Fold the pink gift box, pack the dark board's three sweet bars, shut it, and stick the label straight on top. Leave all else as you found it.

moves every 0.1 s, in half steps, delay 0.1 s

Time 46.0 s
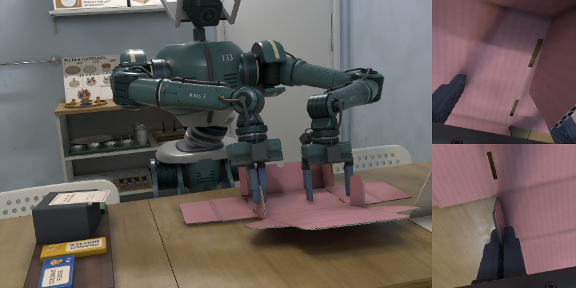C512 R516587502505596473598500519002e446526547 L563598534503598482598500518090e605540603

R499506550496496498500
R501514552497496500500
R501524552502494499504
R500536547
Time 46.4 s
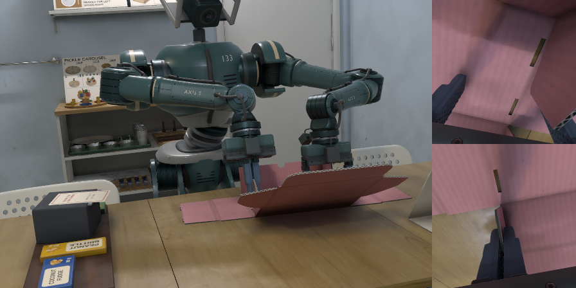C512 R514586509506594465598501518003e439524546 L563598534504598483598499519090e605541603

R501544539
R502548533
R505542524
hold
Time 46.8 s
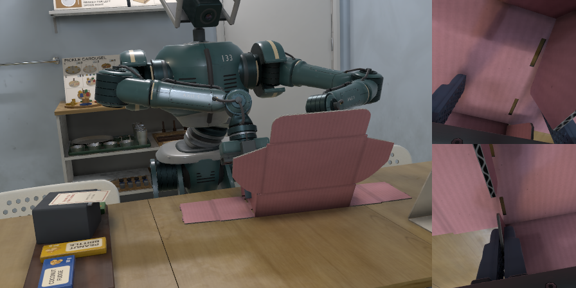C512 R513590517507593464598500519003e437525546 L563598534504598482598499519090e605541603

R506524505
hold
hold
R505526506501498502500
